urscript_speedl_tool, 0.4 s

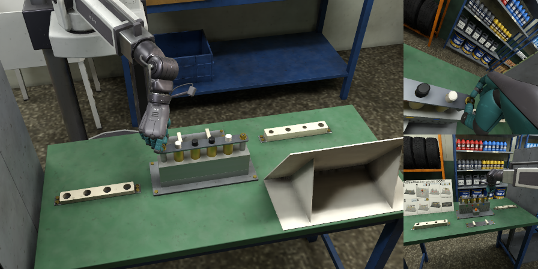R -126 867 886, 0 100 0, -22 0 -98, 0, tips 18 33 105, 18 63 105, 7 32 72, -8 28 66, -17 30 57. Base. Camera 1014, -1 68 74, 100 1 0

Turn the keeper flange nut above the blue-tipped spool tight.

speedl(in_tool([0.001, 0.006, 0.000, 0.00, -0.02, -1.96]), a=5)
rq_move(247)
set_thumb([0.001, -0.006, -0.001])
set_index([0.000, 0.003, 0.000])
set_middle([0.000, 0.002, 0.010])
set_ring([-0.001, 0.001, 0.005])
set_little([0.000, 0.001, 0.006])
set_base([0.000, 0.000, 0.000])
